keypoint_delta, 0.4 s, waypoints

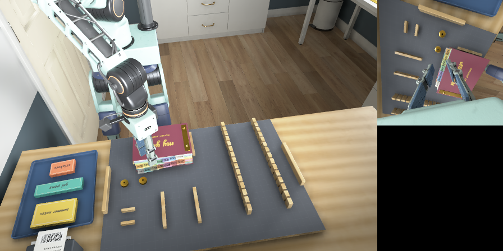R -153 615 476, 0 100 -1, -63 0 78, 40. Base. Camera 745, -3 72 69, 100 5 0

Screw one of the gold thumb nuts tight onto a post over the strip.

R476549477521501544477500455
